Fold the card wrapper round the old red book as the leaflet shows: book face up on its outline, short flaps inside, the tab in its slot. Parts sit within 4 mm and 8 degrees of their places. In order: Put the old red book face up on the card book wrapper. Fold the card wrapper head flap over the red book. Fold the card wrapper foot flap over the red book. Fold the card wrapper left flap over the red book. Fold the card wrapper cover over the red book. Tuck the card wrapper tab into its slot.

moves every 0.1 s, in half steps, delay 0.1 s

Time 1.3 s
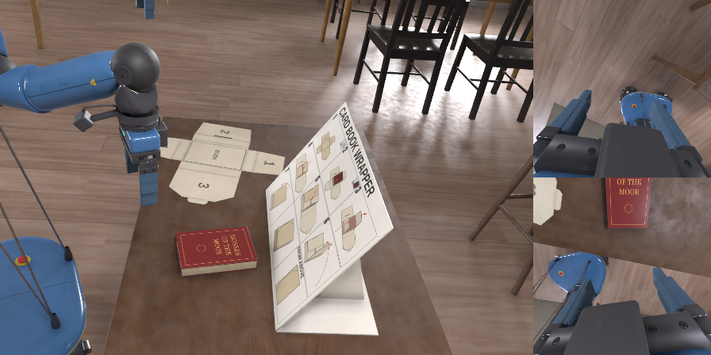C535 R455644428500600500543500409094e384610455 L416635644500600500543500410094e358596593

hold
B502500497
B506500489
B512501478
B517501468
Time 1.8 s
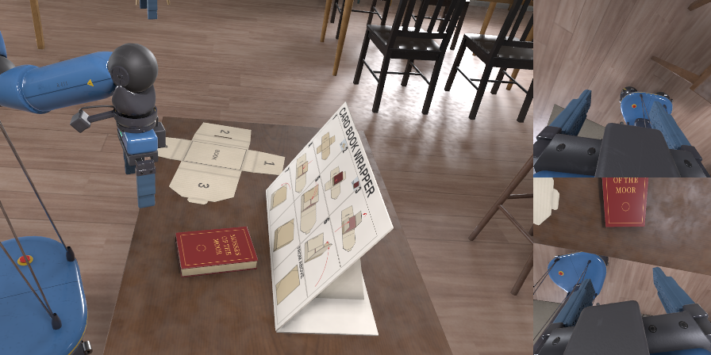C535 R454643425500600500539500408094e385610454 L423635642500600500539500408094e363596593

B522501459
B527500452
B530501445
B532501441
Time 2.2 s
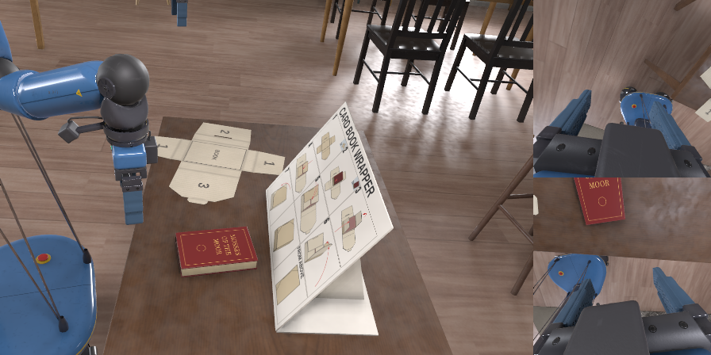C535 R453643412500600500525500403094e388610450 L453635631500600500526500403094e387596591

B533500438
B534500438
B532501440
B531501443
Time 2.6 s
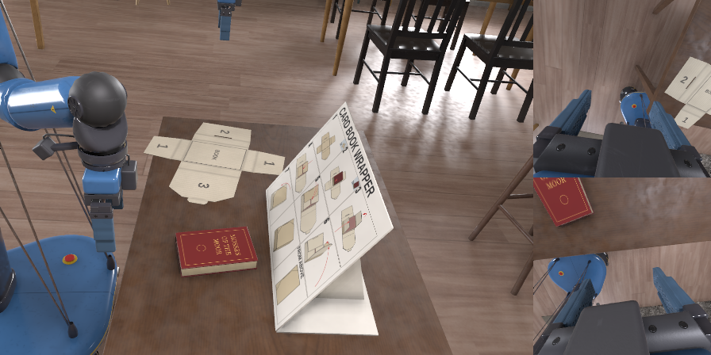C535 R447644395500600500507500400094e390610445 L489635610500600500507500400094e416596584

B528500449
B524500456
B519501464
B514501474
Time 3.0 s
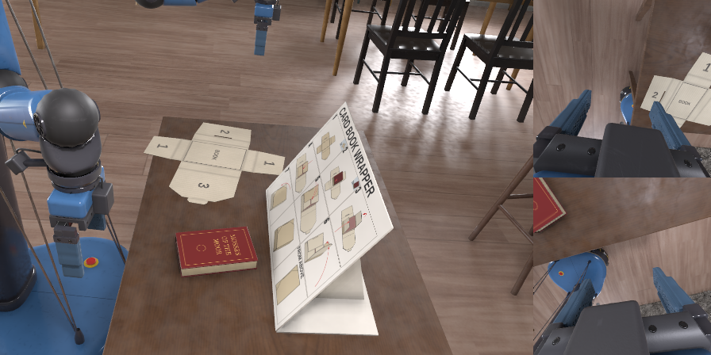C535 R441644383500600500493500400094e392610441 L513635591500600500493500400094e436596575

B508500485
hold
hold
hold
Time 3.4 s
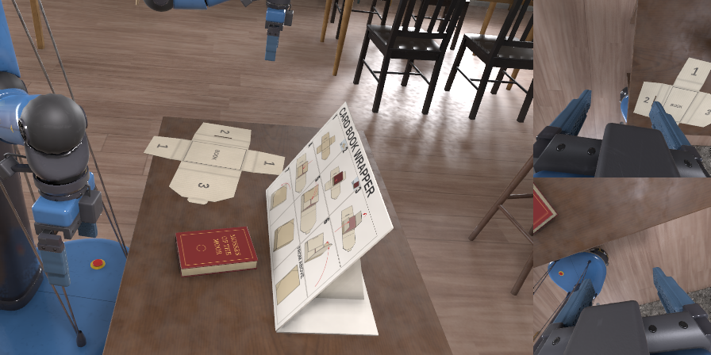C535 R440644381500600500490500400094e392610440 L516635587500600500490500400094e440596573

hold
hold
hold
hold
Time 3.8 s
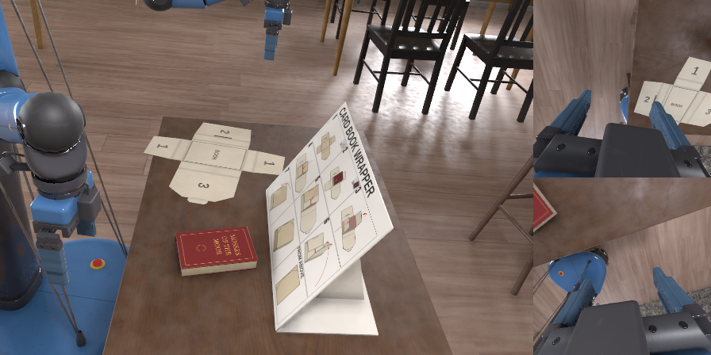C535 R440644381500600500490500400094e392610440 L516635587500600500490500400094e440596573

hold
hold
hold
R500512500e500512500 L500512500e500512500
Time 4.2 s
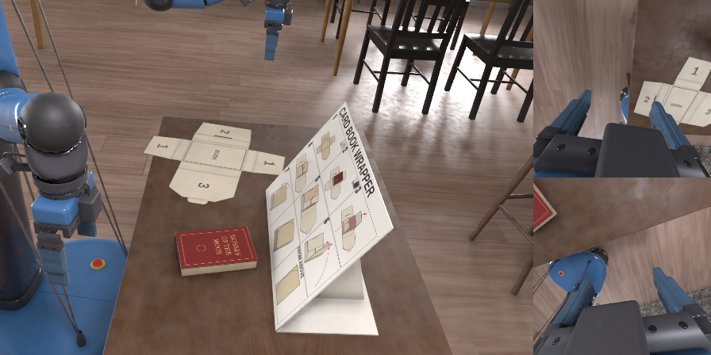C535 R439643381500600500490500400094e392610440 L516635587500600500490500400094e440596573

R500528500e500528500 L500528500e500528500
R500542500e499540502 L500542500e498540499
R500550500e498542501 L500550500e498542499
R500546500e499540502 L500548500e498542499
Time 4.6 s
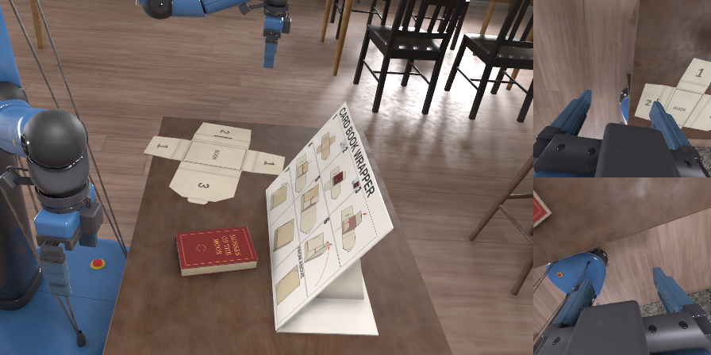C535 R439652381500600500490500400094e392617441 L516644587500600500490500400094e440604573

R500542500e500540500 L500542500e500540500
R500538500e500540500 L500538500e500540500
R500536500e500540500 L500536500e500540500
R500528500e502540499 L500526500e502538501
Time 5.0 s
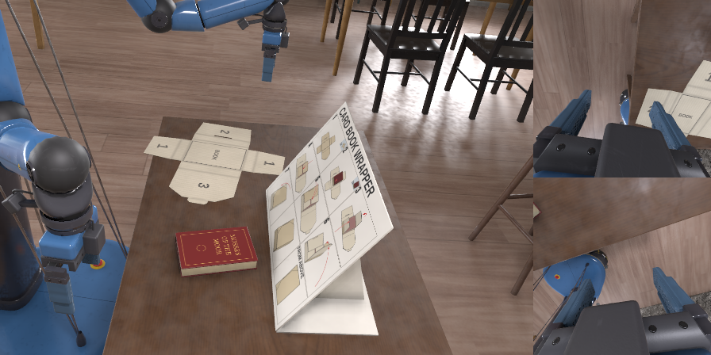C535 R439661381500600500490500400094e392626441 L516653587500600500490500400094e440613573

R500514500e503526497 L500512500e502524501
hold
hold
hold
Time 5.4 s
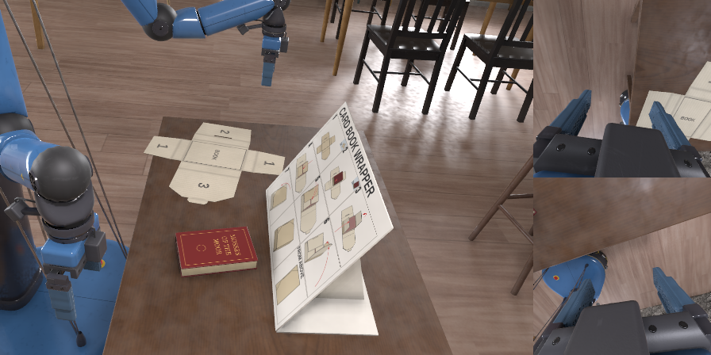C535 R440663381500600500490500400094e392630440 L516655587500600500490500400094e440616573

hold
R506502502502498501460 L495502486498498499460
R515504504502496501460 L492504467498496499460
R531506506504494501460 L487506437496494499460
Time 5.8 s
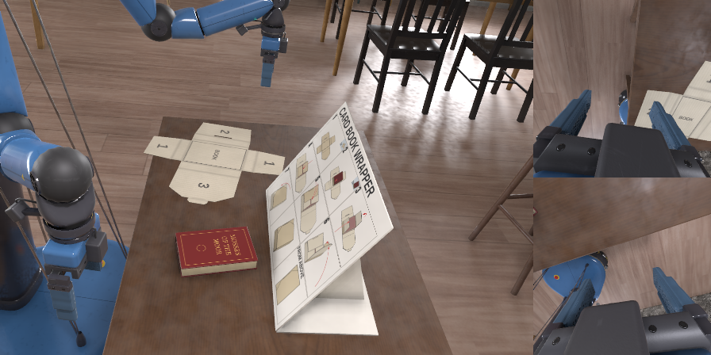C535 R441664382500600501492501400094e393629440 L515655584500600499492499400094e439617571

R546510508506494500500 L480508410494494500500
R551512509506492500500 L477510397494494500460
R551512511504492499460 L476510393494492500460
R553510512504494499460 L476510393494492500460
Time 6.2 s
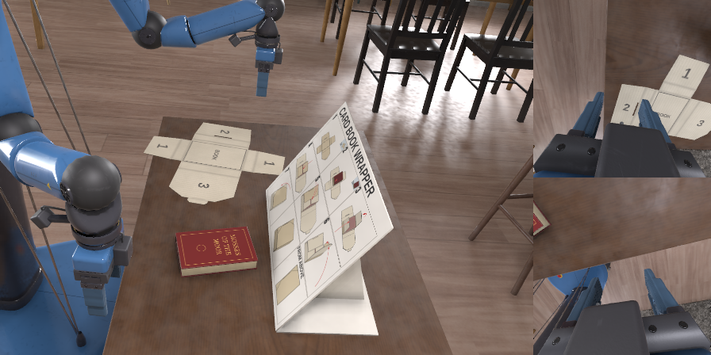C535 R452666384499600505497505400054e398628436 L511657562501600495497495400043e433621564

R552508514506494500460 L476510393494492500460
R551508517506492500460 L478510393494494498472
R551508517504492499500 L478512393494494498500
R551508519504492499500 L476512393494492500500
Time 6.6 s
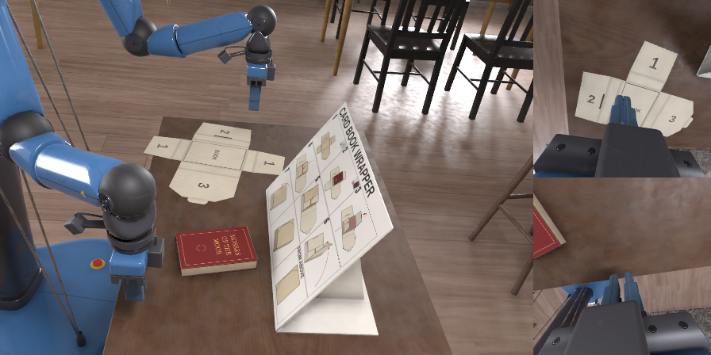C535 R464668387498600509503509400000e405625433 L506660538502600491503491400000e429623556

R550506523504492499500 L476510393494492500500
R547502527506492500500 L476510393494494500500
R546502531506494500500 L476512395494494500500
R545500532504494499500 L478512395494492498500
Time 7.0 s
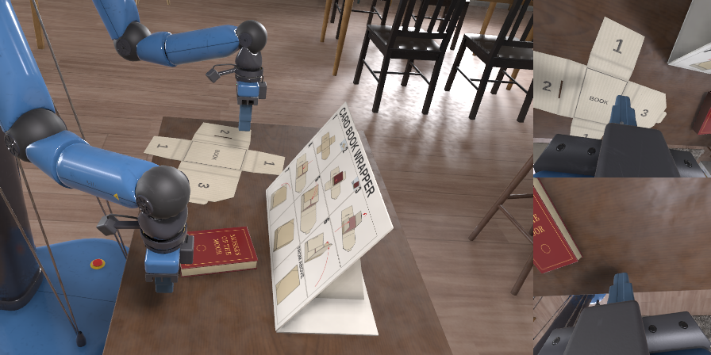C535 R474669393498599513508514401000e412622432 L500662514502599488508487401000e427623549

R543500532504492499500 L478512395494492498500
R543500534506492500500 L476512393492494500500
R542502536506494502500 L478514393492494500500
R542504538506494502500 L478516393494492498500
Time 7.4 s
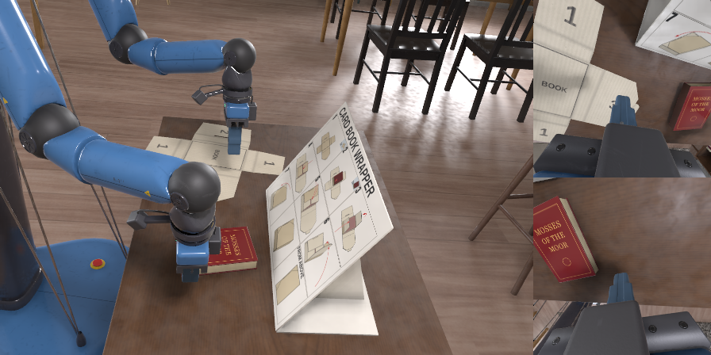C535 R484670401496598517514517402000e419619432 L495665490503599483514483402000e426621541

R540508537506492500500 L478518395494492498500
R536514536504492499500 L477524397494494500500
R532518537504492499500 L479530397494494500500
R526526536506494500500 L480536402492492498500
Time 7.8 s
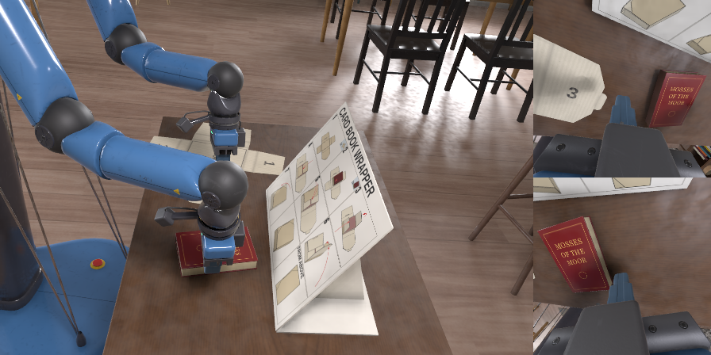C535 R492673409495598521520521404000e424617433 L490671467504598480519480404000e427617531

R522528533506494500500 L481538413492492498500
R515522522504494499500 L487530437494494498500
R509514515502494499500 L494518461496496499500
R502506507 L498510485
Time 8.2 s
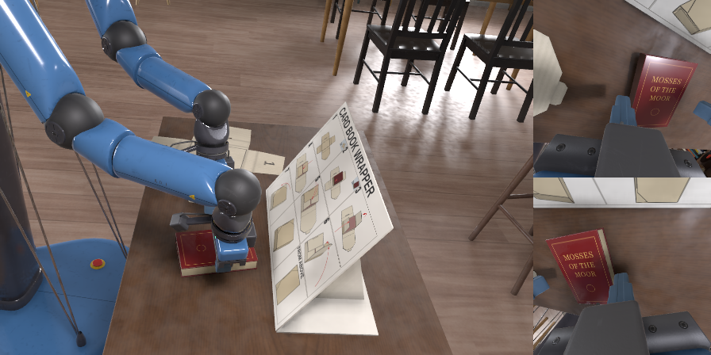C535 R496678414494597524524525406000e427615434 L487678452506597477524476406000e428613523

hold
L499498502498500499500
L500498500
R500502500 L502502501
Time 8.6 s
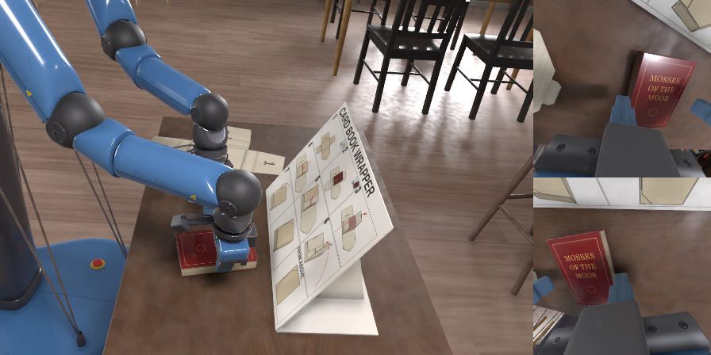C535 R496678415494597524524525406000e427615434 L487678451506597476524475406000e428613523

R499514502 L502514499
R498528506 L503526497
R498530508 L503528495
R498526508 L502526494
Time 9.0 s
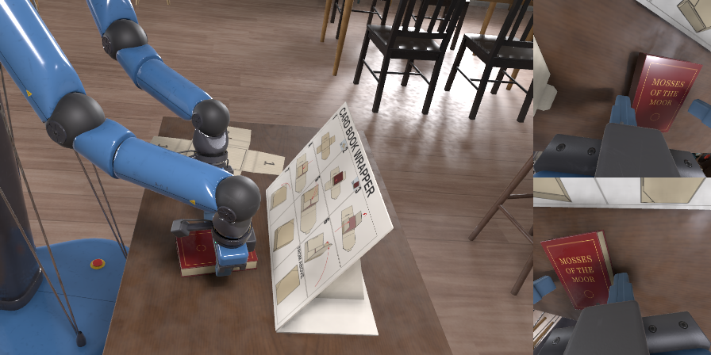C535 R496683416494597524524525406000e427615434 L487683451506597476524475406000e429611522

R497518510 L503518490
R496510514 L503510488
R496504514 L502504486
R496502514 L502500486
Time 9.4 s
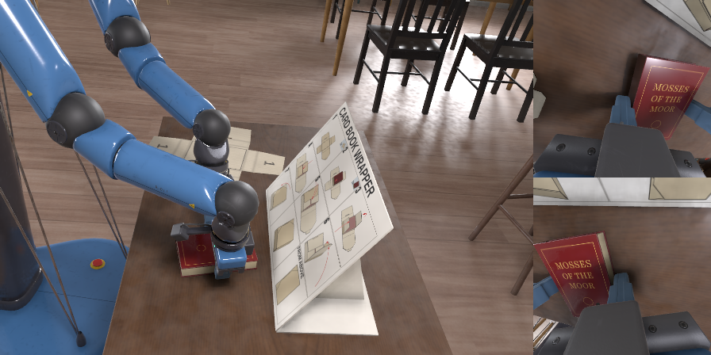C535 R495686418494597524524524406000e427616436 L488686448506597476524475406000e432608519

R497500512 L503498488
R496498514502500501500 L503498488
R496492514 L503490488
R496484514 L503480490
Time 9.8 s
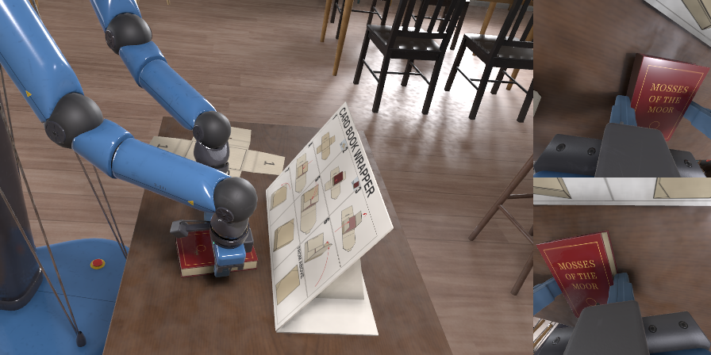C535 R495685419495597522524523406000e426617436 L488686448506597478524477406000e432607517

R494472521504502501500 L504464499496502499500
R490464537 L502454515496504499500
R487468565504504501500 L501460544494506498500
R485480589504508501500 L501472568494510498500
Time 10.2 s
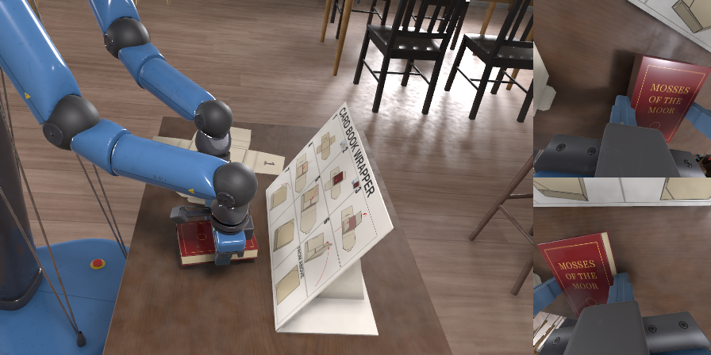C535 R495678425495597522522523405000e422619440 L488679454505597478522477405000e429613524

R482490601506510502500 L500482579496510499500
R484494601506510502500 L500486581496510499500
R484498601506508502500 L500490581494512498500
R484500601506508502500 L500494581494512498500
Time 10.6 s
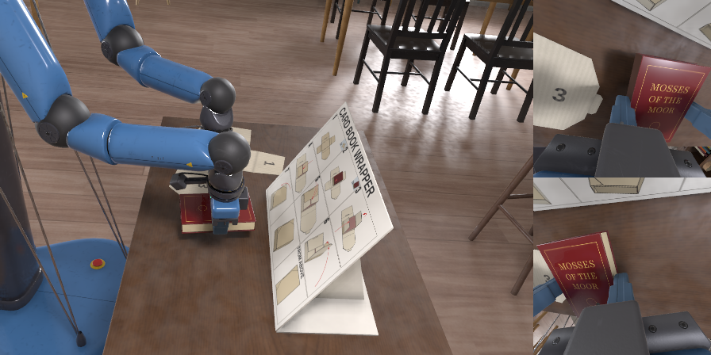C535 R492677444497597522514523404000e416624448 L487677474503597477514477404000e423621537

R484500601506510502500 L498494578496510499500
R484498601504510501500 L498494580496510499500
R484498603504508501500 L500494581496510499500
R484498601506508500500 L500494581496510499500
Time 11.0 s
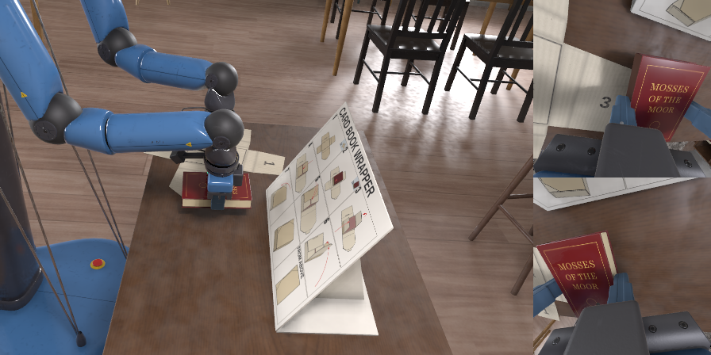C535 R489677464498598522506522403000e410626455 L487677494501597477507477403000e417626547

R484498601506510500500 L498494580496512499500
R486498602506510500500 L498494578496512499500
R486498602506508500500 L498494580496510501500
R485496604506508500500 L498494580496510501500
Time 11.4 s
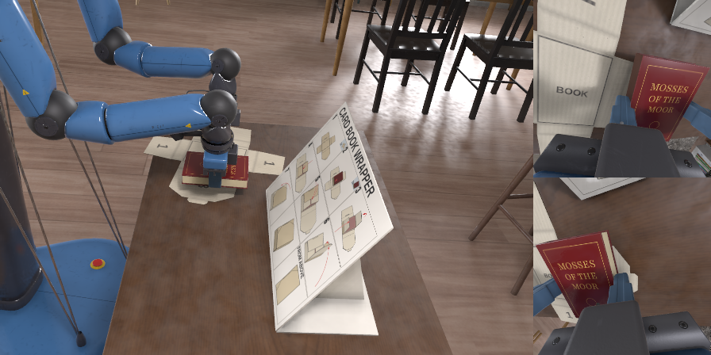C535 R486677484500597523499523403000e407627460 L487677514500597477499477403000e412629555

R487494604504510499500 L498496580496512499500
R488496602504510499500 L496498580496512499500
R488500602506508500500 L496500578496510501500
R489504596506508500500 L495504573498510501500
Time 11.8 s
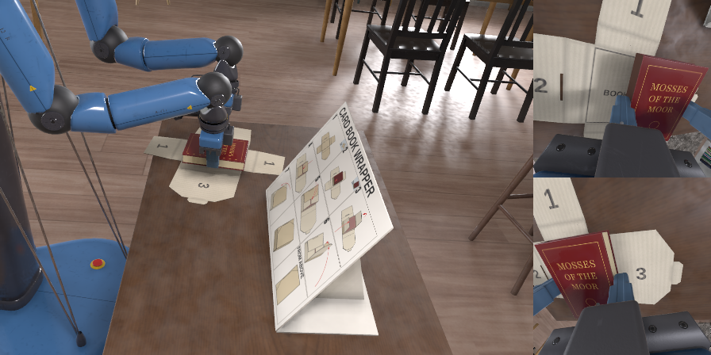C535 R483677503502598522491522403000e407627465 L486677533498597476492476403000e409630560

R492512577507506498500 L497516553498508501500
R496520555507504498500 L496524532
R500520533 L495524511496502501500
R501514519 L497516495496502499500
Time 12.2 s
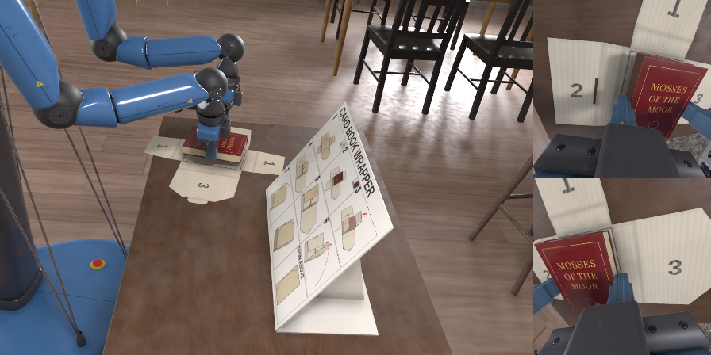C535 R482682514503597522487522403000e407627468 L486681543497597477488476404000e408630562

L499508489
hold
hold
R503496513 L496498491
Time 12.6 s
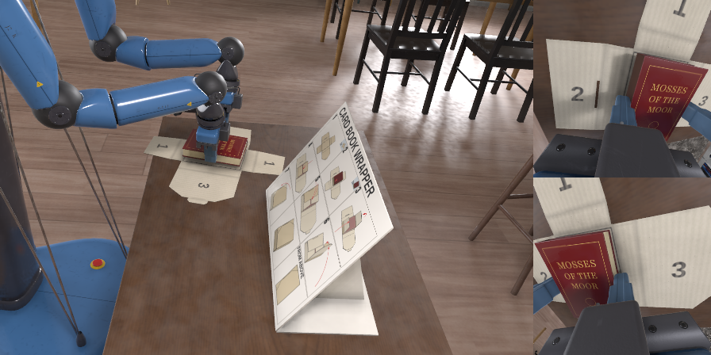C535 R482683514503597523487523403000e407627468 L486682543497597477488477403000e408630562

hold
hold
R503498511504498499500 L497502489496500501500
R505502514 L496506491496498501500
R507504514504496499500 L498510491
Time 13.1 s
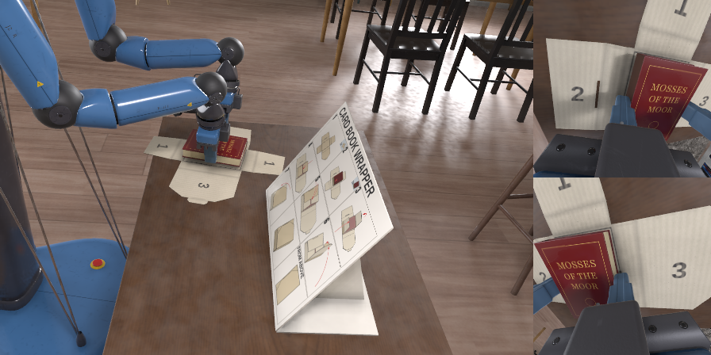C535 R482684514502597522488522403000e407627468 L486683543497597477489477403000e408630562

R505504514 L498512491496498501500
R503504513 L496510491
R503504511 L496506491
R502500509 L498502491
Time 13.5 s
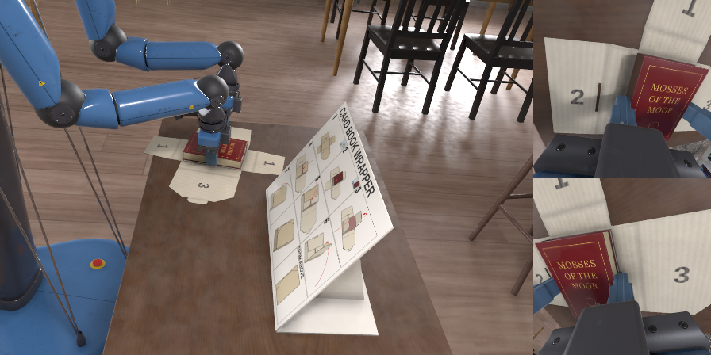C535 R482686514502597522489522403000e408626469 L486686544497597477490477403000e408630562

R501500504 L500500494
R500500500 L500500500
R499500496 L501500504
R499500489 L501500511
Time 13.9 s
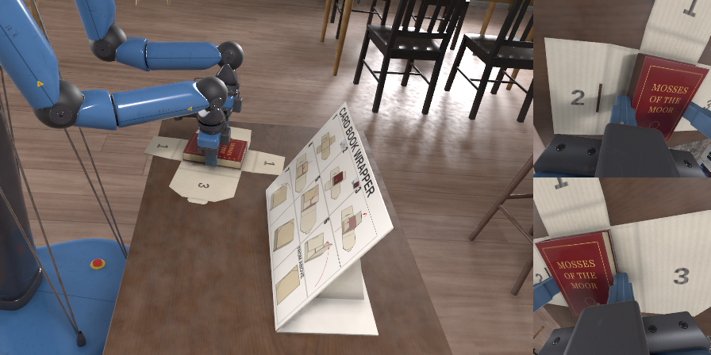C535 R482686513503597524489524403000e407627468 L486686544497597476489476404000e408630562

R498500485 L500500515
hold
hold
hold
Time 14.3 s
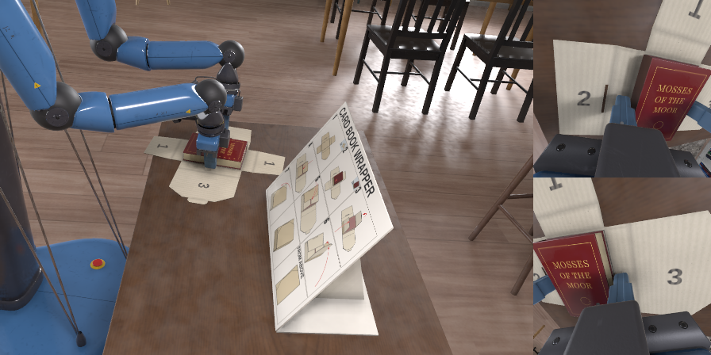C535 R482686511503597524489524404000e406627467 L487686546497597475490475404000e408630563

R499494498499486498500 L505492503503514497500
R499488498496472493500 L513482507506528493500
R498480493494464490500 L533476509507538489500
R494474490492456490500 L552476507509546490500
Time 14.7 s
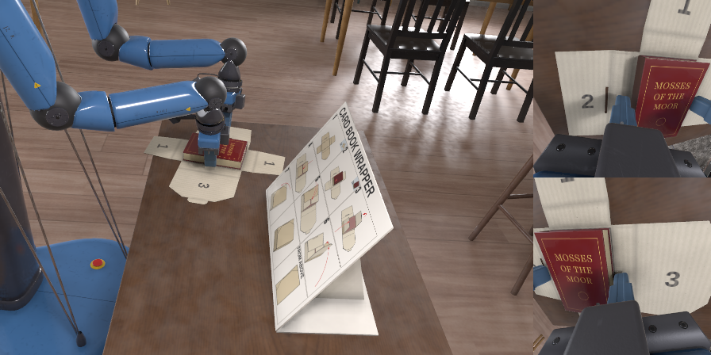C535 R481683511503597522508522403000e406627467 L490683547498598479471479407000e412629563

R492470490490454489500 L564484500509548490500
R492468492490452489500 L570492493509548488500
R487472501490452489500 L571496490509550488500
R482478514490454489500 L571498488509550488500
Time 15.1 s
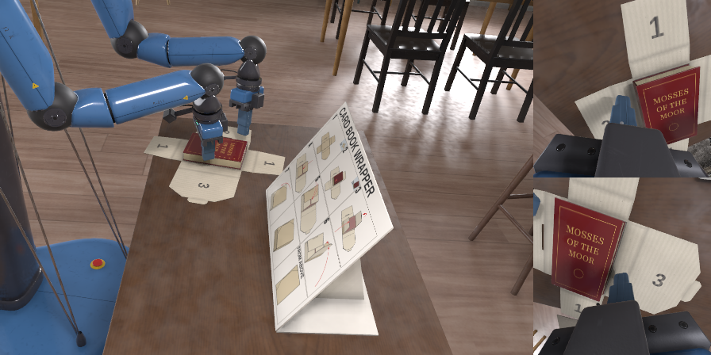C535 R479677509504599517544513411000e404628467 L505681546499599487436489424000e426624560

R480486522490454489500 L570498483509548488500
R480494528492452490500 L570500477509548488500
R482500530492452490500 L567500472509548488500
R482502530491454487500 L562502467507548487500
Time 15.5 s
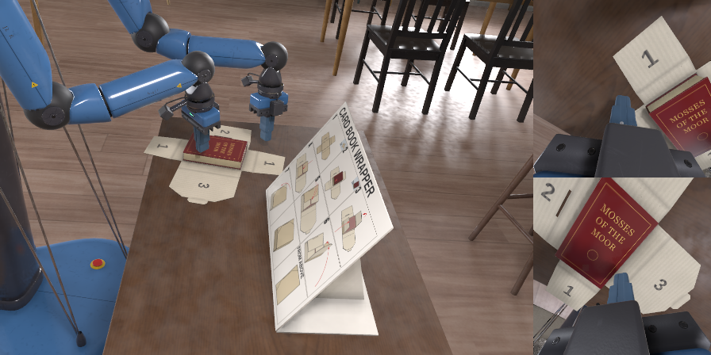C535 R475675515507599512574503433000e402628469 L521681541504600493412500452000e440616556

R482504528491454487500 L560502460508548486500
R482508528492454490500 L555504454510548486500
R485514527492452490500 L549512453509548488500
R490518522492454490500 L541518455509548488500
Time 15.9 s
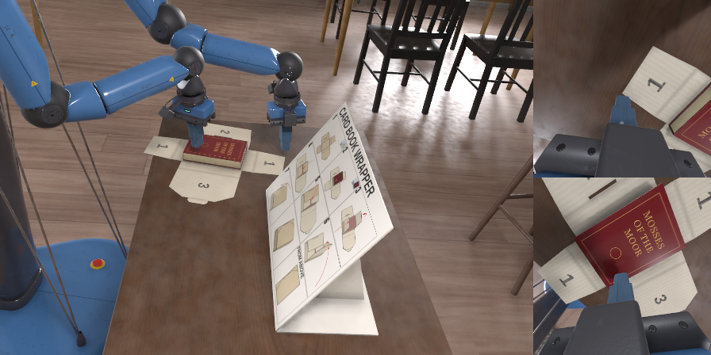C535 R471677521513599509593491464000e399628470 L533683532511599497401511488000e451607550

R494514515492462490500 L523520469507542489500
R497510510494470492500 L506520485504532491500
R498512506497482495500 L498518493502518494500
R499512504 L497512497
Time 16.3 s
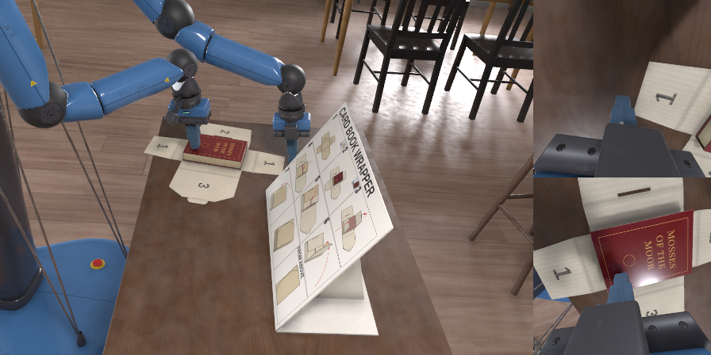C535 R471680524516598508598485487000e398629471 L536687527517599498402517514000e453605547

R498512499 L498508499
R501510498 L500506500
R501510498 L502504501
hold
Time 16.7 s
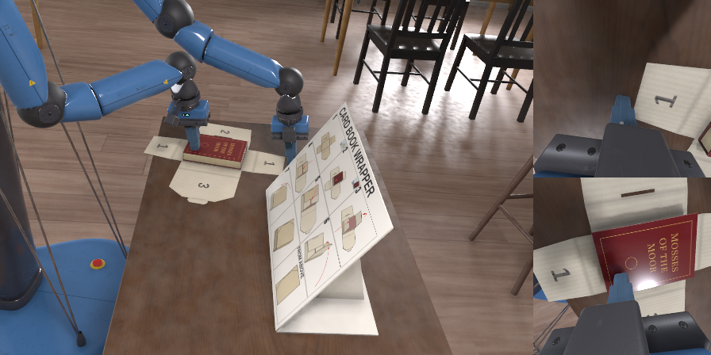C535 R471681524517598508598484487000e398629471 L536688527517599497402517514000e453604547

hold
L495504503
L486502505
L483502504
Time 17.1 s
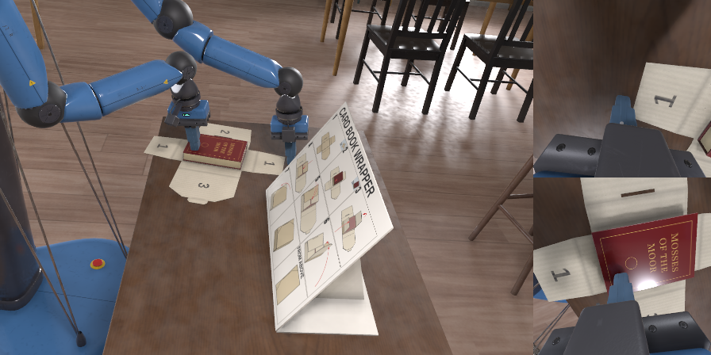C535 R471681524516598508598485487000e398629471 L535688527517598497402517514000e451606548

L487502503
L493502502
L498500501
L498498501
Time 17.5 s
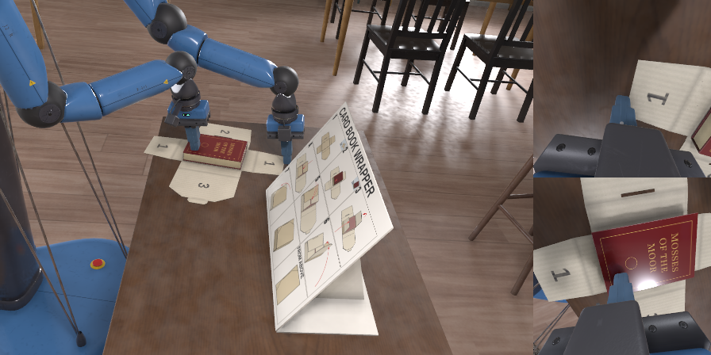C535 R471681524516598508598485487000e398629471 L533688528517598497402518513000e449609548

L498494501
L498490501
L498488501
L496484501
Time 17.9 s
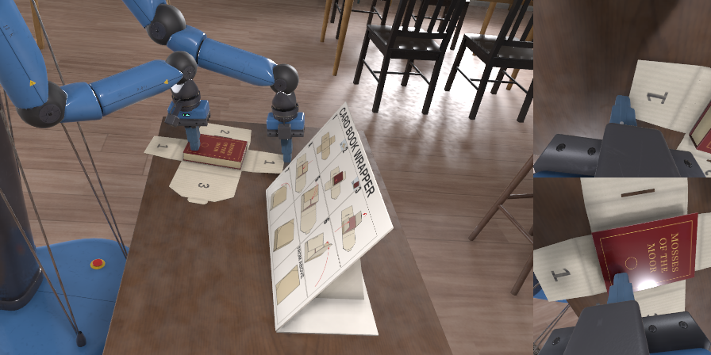C535 R471681524516598508598485487000e398629471 L533686528517598497402518513000e448610549

L494482500
L491480502
L489478501
L483476502
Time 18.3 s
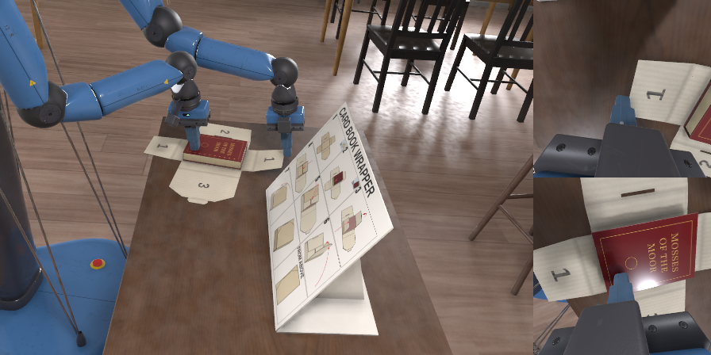C535 R471681524516598508598485487000e398629471 L532681528518598497403518513000e445612549

L479474503501500502500
L474476504502500507500
L472480505501500511500
L468486504502500517500
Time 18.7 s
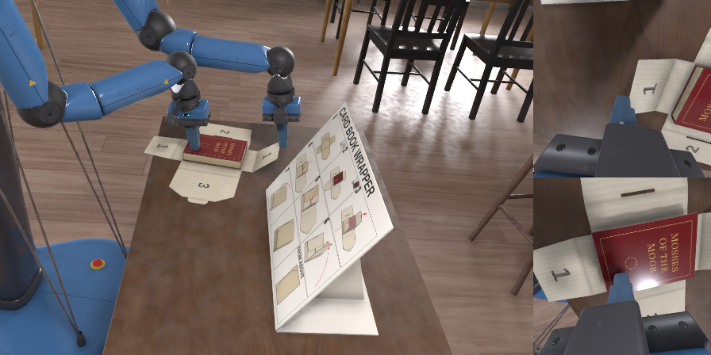C535 R471681524516598508598485487000e398629471 L527675528515599498402515513000e442614550

L464494505504500524500
L455502507505500530500
L449510507504500532500
L457508505503500528500
